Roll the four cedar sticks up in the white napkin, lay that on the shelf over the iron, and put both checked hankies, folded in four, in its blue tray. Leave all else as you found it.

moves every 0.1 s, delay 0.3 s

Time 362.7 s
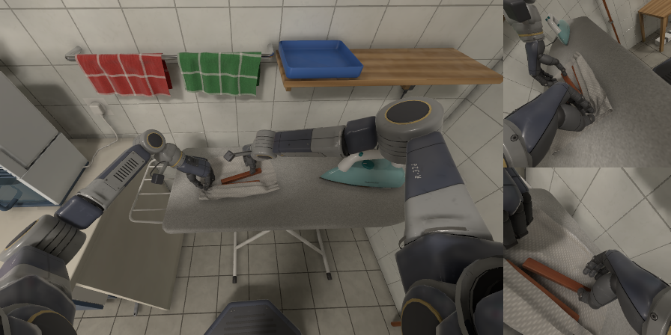C550 R498645373501600497469504595023t516531621i521567624m504571624r487572622l472573609e569556320 L457647353500600500401500488000t515461625i521447626m504446625r487446622l472444609e401597282

R500500499500499500500t499494502i500500501m500497501r500491500l500492500 Lt502480493i498511496m500506497
R500501500500499501500t499492502i500503501m500499501 Lt503469488i498516493m500509496
R500501500500499500500t499494502i500502501m500499501r501498499l500497500 Lt504465484i498520491m501510495
R501500499500499500500t500493502i500507501m500505500r501508500l500509500
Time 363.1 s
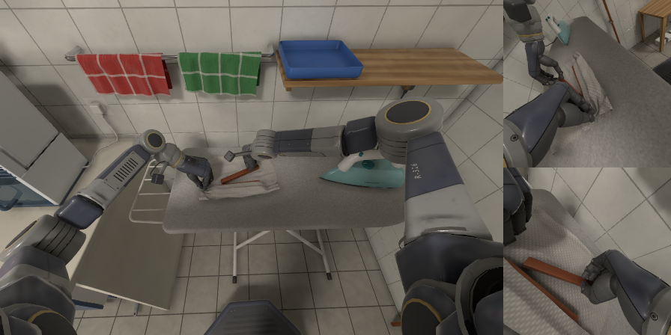C550 R498645373502600497467504594007t516539621i521559623m504564624r487564622l472566609e569556320 L457647353500600500401500488000t515460626i521449626m504450626r487453622l472450609e401597282

R501500499500499500500t500493502r500509500
R501501499t500490502i500507501m500506500r500507500
Rt499491502m500503501r500503500
Rt500492502
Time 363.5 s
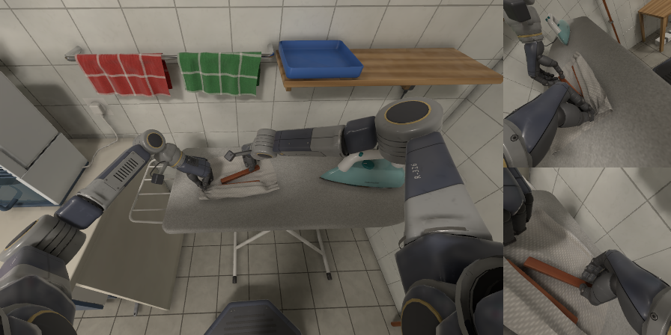C550 R498645374501600497466504594014t515534622i521562624m504563625r488562621l472563609e570556320 L457647353500600500401500488000t514459626i521450626m505450626r487454622l472451609e401597282

Rt500495501
hold
Rt500500499i500502500m500502500r500502500l500502500
R501497498501499500500i500503500m500503500r500504500l500504500 L500497498500501501500
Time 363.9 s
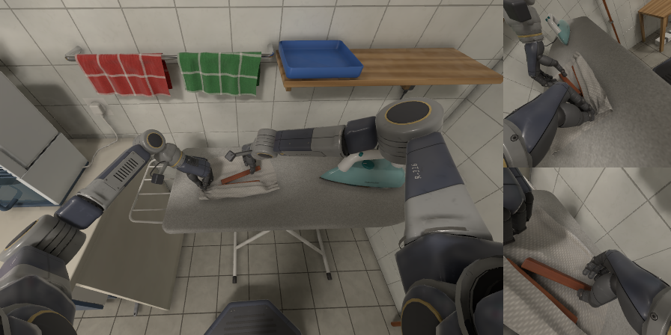C550 R498645374501600496465504594031t515523625i521569625m504569625r488569622l472571609e570556320 L457647353500600500401500488000t515459626i522450626m506450626r487454622l472451609e401597282

R501495497501498500500i500503500 L501495498
R502495497501498501500 L501494498500500502500
R502496497501498501500 L501494497
R502498497500498500500 L501494497500500502500
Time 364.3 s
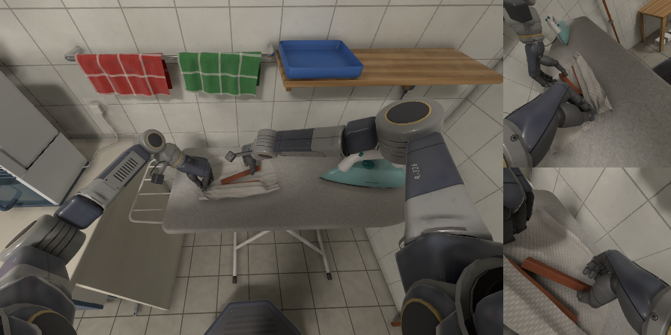C550 R498645373501600497465503593034t515521624i521570625m504571625r488571622l472573609e570556319 L456647353500600500401500489000t515459626i522450626m506450626r487454622l472451609e401597282

R502499497500498500500 L501494497500500502500
R502499497501498500500 L501494497500500502500
R503500497501497500500 L501494497e498494503
R503501496501497501500 L501495496499499502500
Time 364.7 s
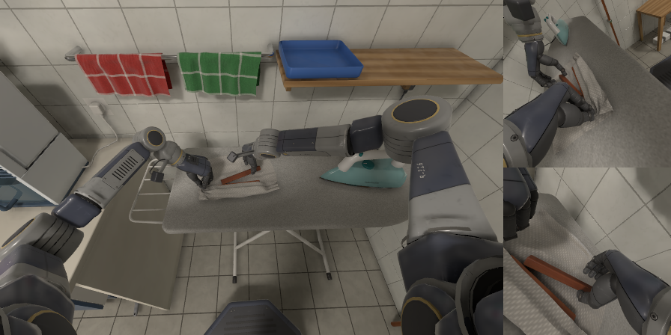C550 R498644373501600498461502592036t515521624i521572625m504572625r488573622l472575609e572555319 L457644352497600500401497489000t515459626i522450626m506450626r487454622l472451609e400596283

R503502496 L501495495499499504500
R503502497501498500500 L502494495500499504500
R502502498 L502494495500499504500
R501503498500499501500 L502495495499499504500
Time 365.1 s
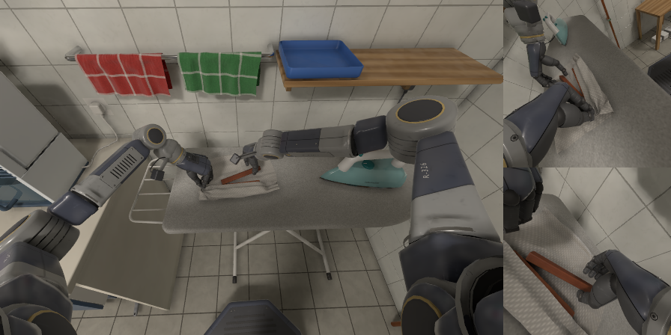C550 R499644372500600499458501591036t515521624i521572625m504572625r488573622l472575609e574555318 L457642351494600499401494488000t515459626i522450626m506450626r487454622l472451609e399593283

R501503498 L502495494499498504500
R501502498 L502495494500498504500
R501502499 L502495494500499504500
R500503499 L502495493499499504500
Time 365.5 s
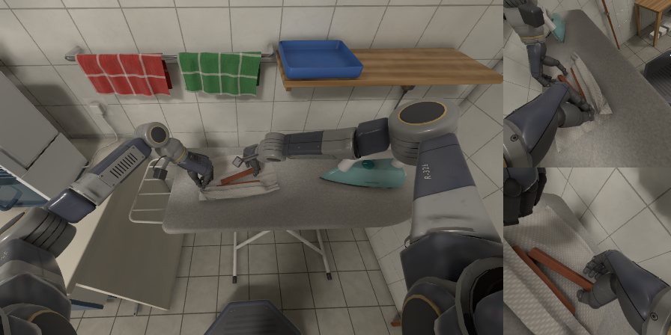C550 R500645371500600500456500590036t515521624i521572625m504572625r488573622l472575609e575556318 L457640349488599498402488487000t515459626i522450626m506450626r487454622l472451609e398591284

R500503499 L503495493499499504500
R500502498 L502497495500499503500
hold
L500499499
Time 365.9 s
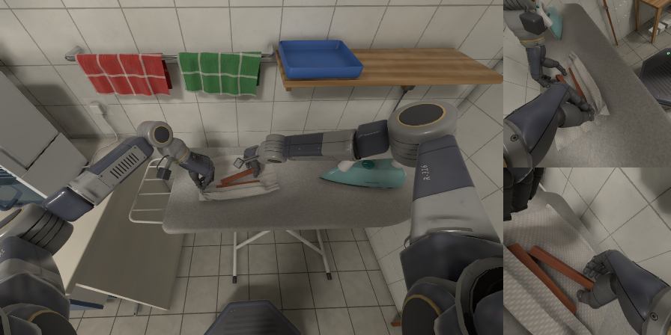C550 R500647371500600500456500590036t515521624i521572625m504572625r488573622l472575609e575557318 L458638347482598497403482485000t515458626i522450626m506450626r487454622l472451609e397590285

hold
hold
hold
R501499500t500503500i500497500m500497500r500497500l500497500
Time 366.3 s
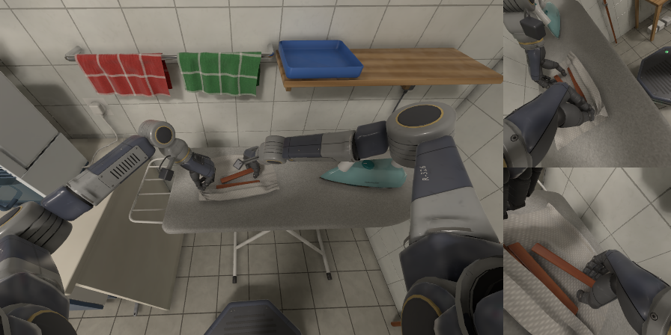C550 R500647371500600500456500590036t515521624i521572625m504572625r488573622l472575609e575557318 L458637346479598497404479484000t515458626i522450626m506450626r487454622l472451609e397589285

R500499500t500505500i500495500m500495500r500495500l500495500
R500500500t500505500i500495500m500495500r500495500l501495500
R499500500t500504500i500495500m500494500r500495500l501495500
Rt500504500i500495500m500494500r500495500l500495500
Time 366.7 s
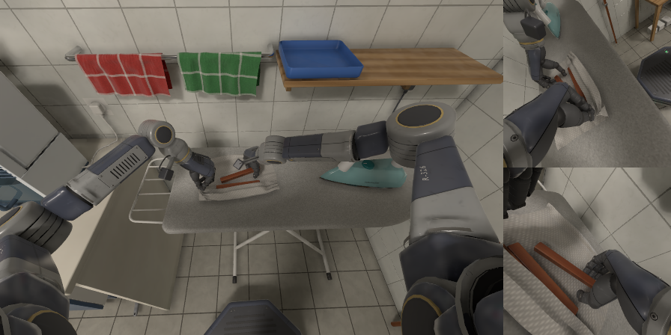C550 R500647371500600500456500590035t515522624i521572625m504571625r488573622l472574609e575557318 L458637346480598497404479484000t515458626i522450626m506450626r487454622l472451609e397589285

R500499500i500495500m500494500r500495500l500495500
Rt500504500i500495500m500494500r500495500l500495500
Rt500504500i500495500m500494500r500495500l500495500
Rt500501500i500494500m500494500r500495500l500495500
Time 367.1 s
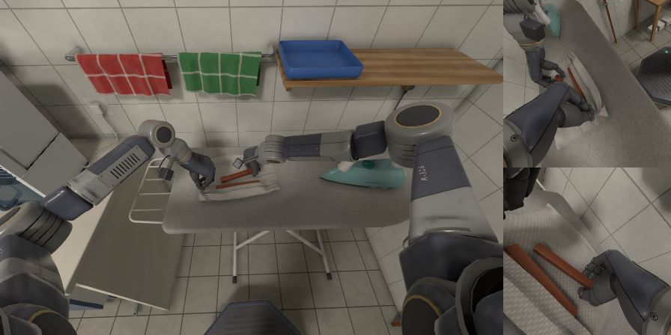C550 R500648372500600500456500590022t515528624i521565625m504564626r488566622l473568609e574557318 L458637346480598497404479484000t515458626i522450626m506450626r487454622l472451609e397589285

Rt500503499i500498499m500498499r500493500l500493500
Rt501510497i500496498m501498498
Rt501518494i500494497m501497497
Rt501518494i500492497r500497499
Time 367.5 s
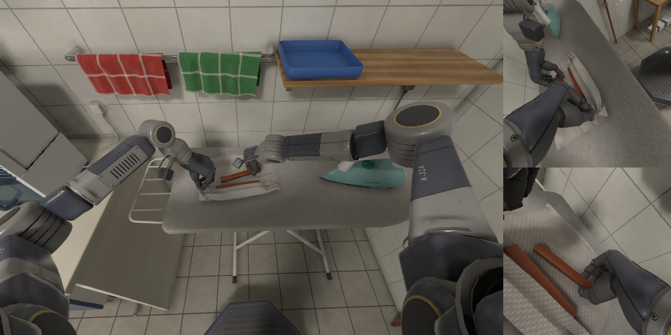C550 R500647372500600500456500590015t515529625i521560626m503558626r488559622l472561609e574557318 L458637346480598497404479484000t515458626i522450626m506450626r487454622l472451609e397589285

Ri499491497m500496498
Rt500516495m500495498r500496498
hold
Ri500490497
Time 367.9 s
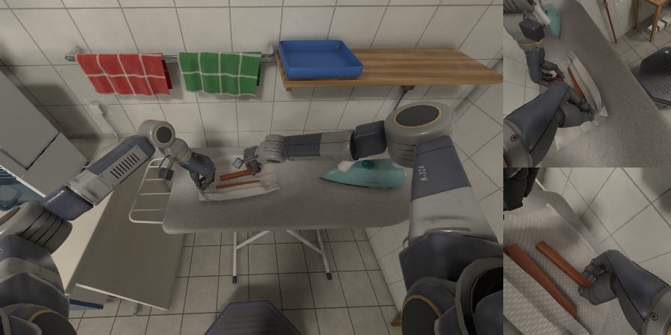C550 R500648372500600500456500590013t516531624i521560625m504558625r487556622l472556609e574557318 L458637346480598497404479484000t515458626i522450626m506450626r487454622l472451609e397589285

R500498499
R500494499
R500491498
R500491498500501500500
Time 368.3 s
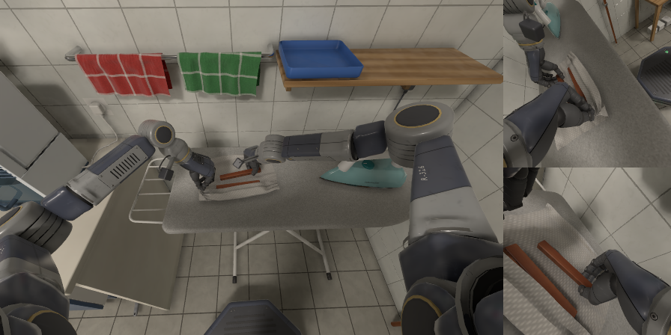C550 R500648372500600500456500590013t516531624i520560625m504558625r487555622l472556609e574557318 L458637346480598497404479484000t515458626i522450626m506450626r487454622l472451609e397589285

R500492498
R500494498
R501497497500502500500
R500498496500504500500
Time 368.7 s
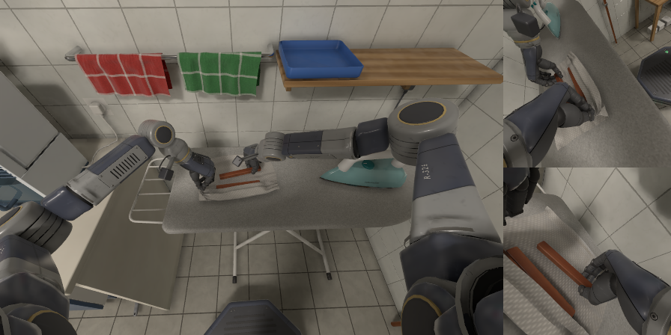C550 R500645372500600500456500590013t516531624i521560625m504558625r487555621l472556609e574555318 L458637346480598497404479484000t515458626i522450626m506450626r487454622l472451609e397589285

R500498495500506500500t499516495m500496499
R500499494500507500500
R500499493500507500500
R500500491500507500500
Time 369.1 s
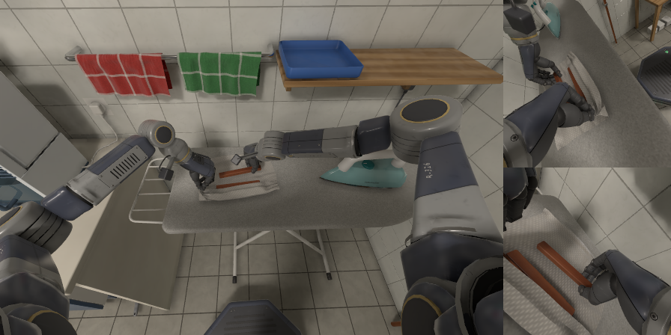C550 R500643371500600500459500591013t516531624i521560625m504558625r487555621l472556609e574554318 L458637346480598497404479484000t515458626i522450626m506450626r487454622l472451609e397589285

R500500493500505500500
hold
R501499498500501500500
Rt498516495
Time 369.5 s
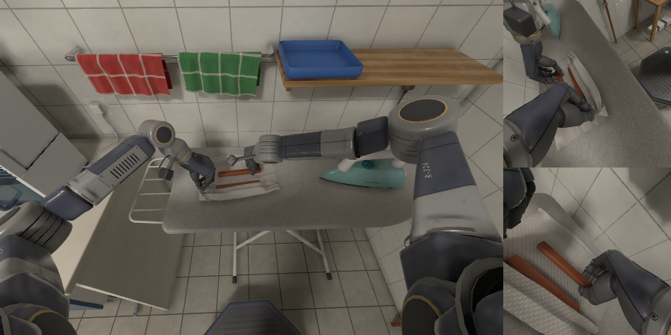C550 R500643368500600500470500595013t516531624i521560625m504558626r487555622l472556609e574555318 L458637346480598497404479484000t515458626i522450626m506450626r487454622l472451609e397589285

hold
hold
R500499499501499500500 L499498500500500499500
R499500498501498500500 L498497501
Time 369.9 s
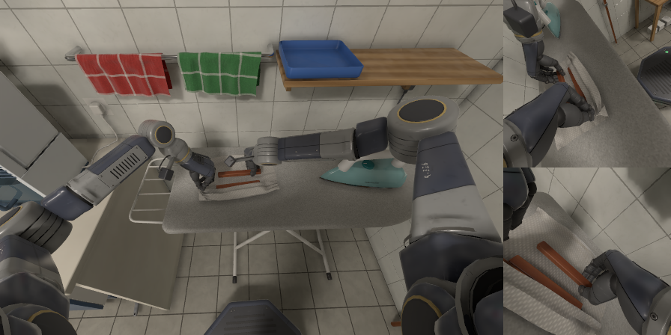C550 R499643368500600500472500596013t516531624i521560625m504558626r487555622l472556609e574555318 L458637346480598497404479484000t515458626i522450626m506450626r487454622l472451609e397589285

R499500498501498500500 L496497502500500498500
R499500498502497500500 L496497503501500498500
R498500497502497501500 L496497503501500498500
R498500497502497501500 L496496503500500497500
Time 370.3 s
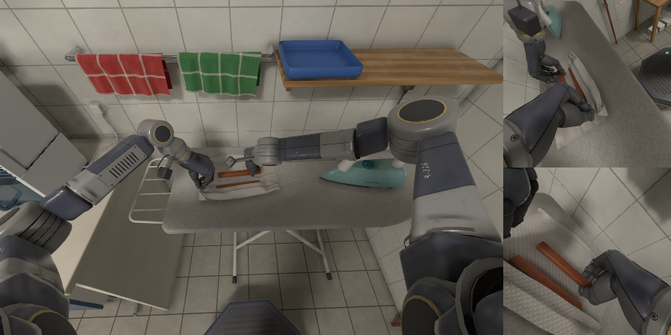C550 R499643368500600500470500596013t516531624i521560625m504558626r487555622l472556609e574555318 L458637346481598496403480484000t515458626i522450626m506450626r487454622l472451609e397589285

R498499498502497501500 L496496503500500497500
R499499498502497501500 L496497503501500498500
R499500497501497501500 L496497503501500498500
R498500497501497501500 L496497503500500498500
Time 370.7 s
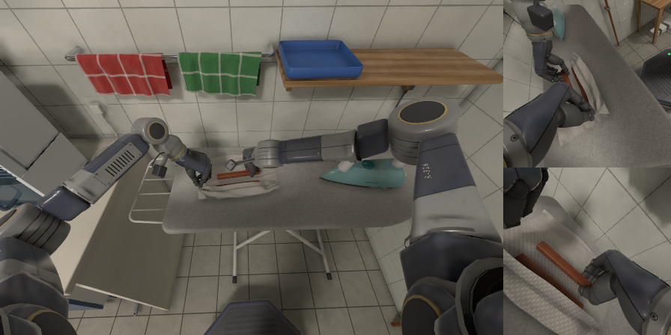C550 R498643367499600503466497594013t516531624i521560625m504558626r487555622l472556609e574555318 L456635348485599497403484484000t515458626i522450626m506450626r487454622l472451609e397589284

R499499498502498500500 L496497502500500498500
R500499499501498500500 L497497502501500498500
R500500499t497516495r501497499
hold
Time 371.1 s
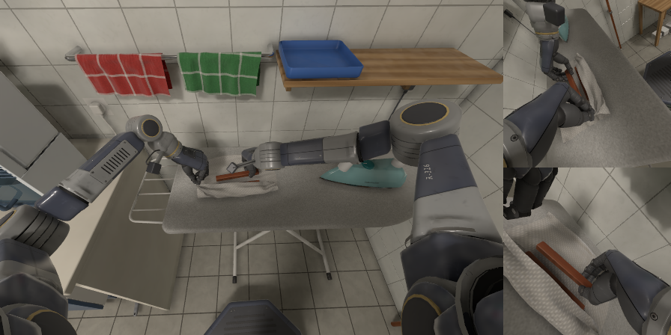C550 R497643367497600505462494592013t516531624i521560625m504558626r487555622l472556609e575556318 L454634350488599498402488484000t515458626i522450626m506450626r487454622l472451609e396589284

hold
hold
R500499495
R500498492
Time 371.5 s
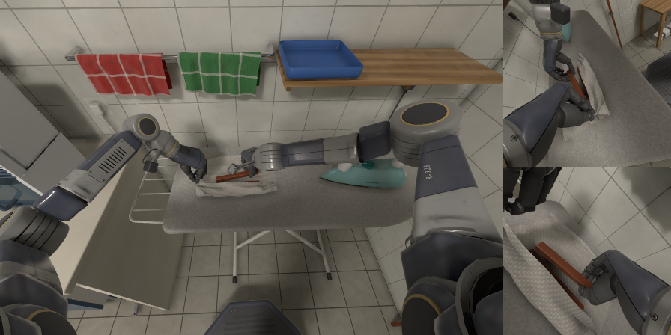C550 R497643367497600506460494592013t515531624i521560625m504558626r487555622l472556609e576556318 L453634351490599498402490484000t515458626i522450626m506450626r487454622l472451609e396590283

R501498492
R502499493
R501500492
R501499492
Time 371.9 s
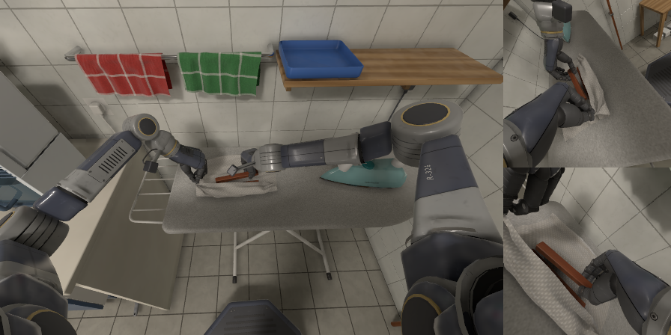C550 R497643365497600506460493591013t515531624i521560625m504558626r487555622l472556609e576556318 L453634351490599498402490484000t515458626i522450626m506450626r487454622l472451609e396590283

R501499493
R501499494
R501500494501502500500t502518495i500490497m501494498r500497499l500499500
R501499493501503500500
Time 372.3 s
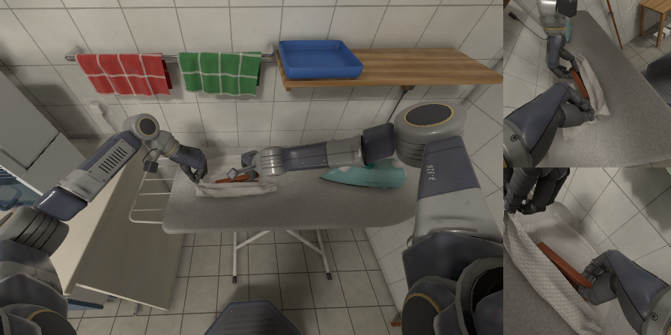C550 R497643362497600506460493592013t515531624i521560625m504558626r487555622l472556609e577556317 L453634351490599498402490484000t515458626i522450626m506450626r487454622l472451609e396590283

R500499493500503500500
R500500493500504500500
R500500493500504500500
R501500494500503500500t500519494i499489496m500494497l500499500
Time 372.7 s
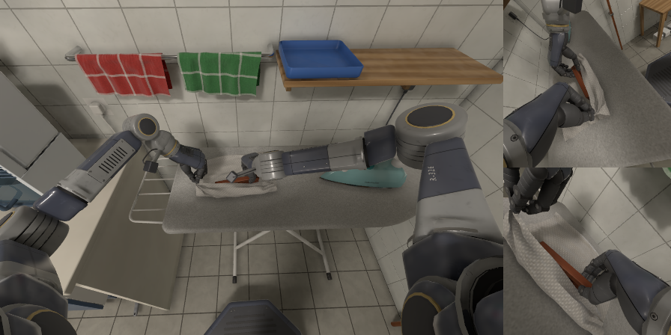C550 R498643360497600507462493592013t516531624i521560626m504558626r487555622l472555609e578557317 L453634351490599498402490484000t515458626i522450626m506450626r487454622l472451609e396590283

R501500496500503500500
R501500497500503500500
R500500498500502500500
R500501498
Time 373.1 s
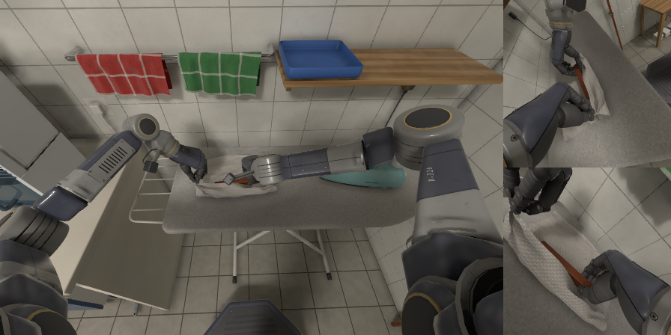C550 R498643357498600507468493594013t517531624i521560626m504558626r487555622l472555609e577558317 L453634351490599498402490484000t515458626i522450626m506450626r487454622l472451609e396590283

R500502499
hold
R500503499
hold
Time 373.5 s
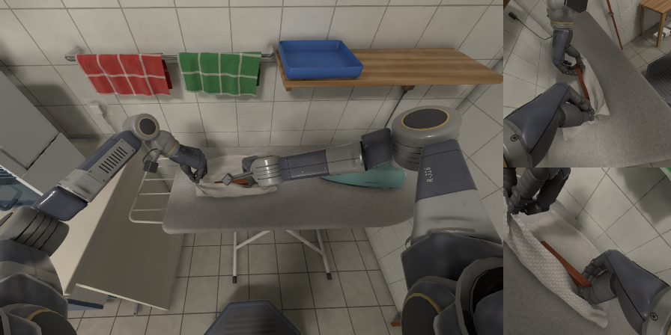C550 R498643357498600507471493595013t516531624i521560626m504558626r487555622l472554609e577559318 L453634351490599498402490484000t515458626i522450626m506450626r487454622l472451609e396590283

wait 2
R501502498t500516495i499491497m500496498r501499499l500501500
Rt499506498i500499499m500503499r500505500l499508501
R501502498t499495500i500507500m500509500r499513501l500514500 L500499499
R501501497t499491500i500509499m500509499r500510500l500515500
Rt499489501i500509500m500510500r501510499l499511499
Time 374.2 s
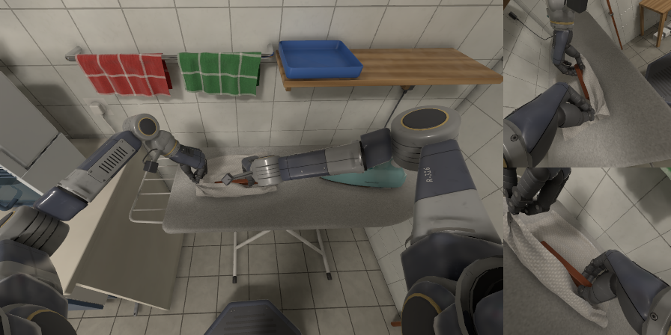C550 R498643357498600507471493595013t516531624i521560626m504558626r487555622l472554609e577559318 L453634351490599498402490484000t515458626i522450626m506450626r487454622l472451609e396590283

R501500498t499489501i500505500m500506500r501506499l501506500
R501500497t499490501l501503500
R502500497i500499500
R502499498
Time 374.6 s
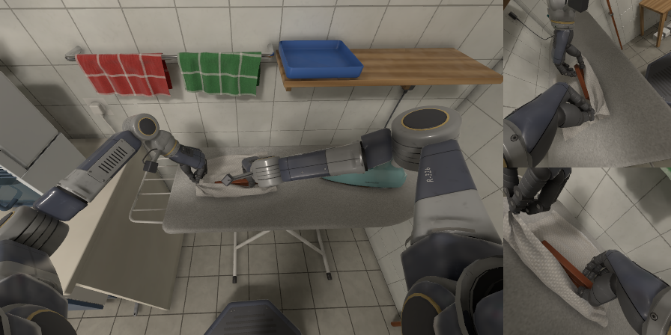C550 R498643357498600507471493595026t516528624i521570625m504568625r487567622l472570609e577559318 L453634351490599498402490484000t515458626i522450626m506450626r487454622l472451609e396590283

R501498499
R501496499500501500500
R501494499499501500500t500503500
R502493499499501500500t500504500
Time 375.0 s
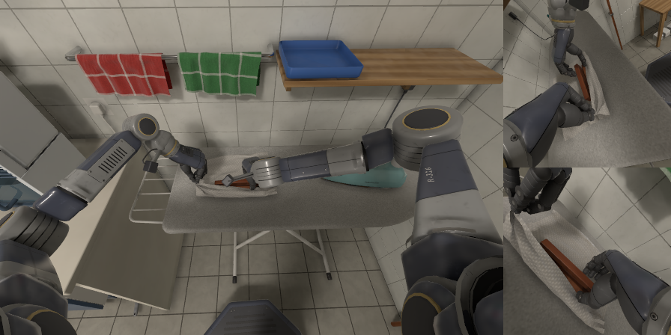C550 R498643356498600507471493595037t515519625i521571625m504571625r488571621l472573609e577558317 L453634351490599498402490484000t515458626i522450626m506450626r487454622l472451609e396590283

R502492499499502500500t500504500
R502491499
R503489500499501499500
R503487500
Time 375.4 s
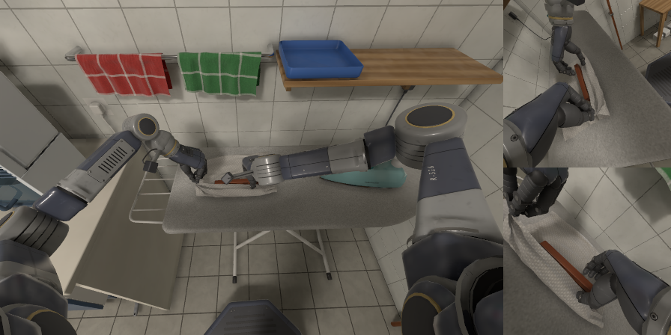C550 R498641356498600506472494596036t515520625i521571626m504571625r488571621l472573609e578557317 L453634351490599498402490484000t515458626i522450626m506450626r487454622l472451609e396590283

R503487499499501500500
R502492499
hold
hold
